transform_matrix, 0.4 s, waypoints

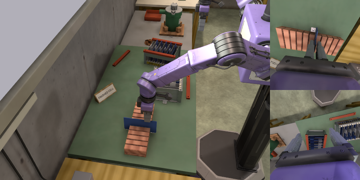R 320 -240 292, 0 0 -100, 0 100 0, 94. L 525 366 110, 0 0 -100, -3 100 0, 13. Base. Camera 406 1103 944, 17 -73 -66, -98 -21 -2
right matrix: -1.000 0.000 -0.001 0.320 0.000 1.000 0.001 -0.240 0.001 0.001 -1.000 0.292; gripper: 0.094
left matrix: -0.999 -0.035 0.002 0.525 -0.035 0.999 -0.003 0.366 -0.002 -0.003 -1.000 0.110; gripper: 0.013
base: 0.000 0.000 0.000

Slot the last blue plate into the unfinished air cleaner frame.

left matrix: -0.999 -0.035 0.003 0.525 -0.036 0.999 -0.004 0.367 -0.003 -0.004 -1.000 0.113; gripper: 0.000
